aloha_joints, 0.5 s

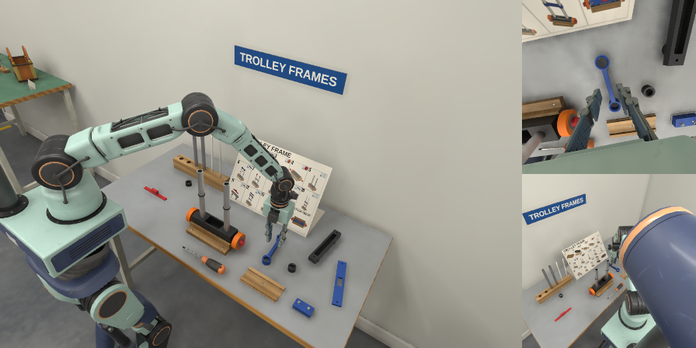R joints 40 68 -2 72 2 40 -47, 480 -394 69, 0 0 -100, 9 -100 0, 36. Torso joints 436. Base. Camera -261 -759 974, 69 41 -60, 55 -83 6
[0.702, 1.187, -0.027, 1.256, 0.032, 0.699, -0.824, 0.26, 0.436, 0.000, 0.000, 0.000]

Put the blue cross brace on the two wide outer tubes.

[0.703, 1.235, -0.026, 1.228, 0.031, 0.677, -0.824, 0.26, 0.436, 0.000, 0.000, 0.000]
